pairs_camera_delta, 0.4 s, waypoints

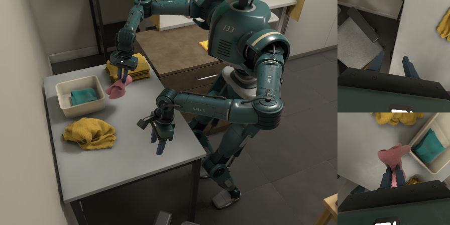R -210 -148 1356, -19 76 62, -96 -28 6, 12. L -44 119 1089, -19 76 61, -37 -64 68, 51. Base. Camera 988, 0 -73 -68

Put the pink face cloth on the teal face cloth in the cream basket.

R: position x=-144 y=-20 z=+32 rotation rx=+3.5 ry=-25.4 rz=-7.1 grip=-6 | base forward=+0 left=+0 turn_left=+0.0
